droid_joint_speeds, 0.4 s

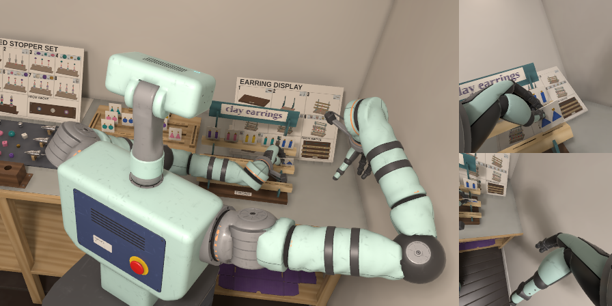R joints 77 102 -37 121 -125 128 -154, 358 -352 422, -23 13 -96, 84 -48 -26, 81, tips 13 -10 103, 18 89 104, 3 90 105. L joints 61 1 -61 68 -4 -85 139, 601 -119 171, 68 -29 -67, -72 -41 -56, 0, tips 13 -35 104, 18 -44 105, 4 -45 105. Torso joints 288. Base. Camera -461 -389 1089, 69 30 -65, 49 -87 11

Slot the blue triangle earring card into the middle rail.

[0.00, 0.00, 0.00, 0.00, 0.00, 0.00, 0.00, 0.00, 0.000, 0.000, 0.000, 0.000, 0.000, 0.000, 0.000, 0.000, 0.000, 0.01, -0.02, -0.02, -0.09, -0.04, 0.05, 0.02, 1.00, 0.000, 0.000, 0.000, 0.000, 0.000, 0.000, 0.000, 0.003, -0.002, 0.000, 0.000, 0.000, 0.000]
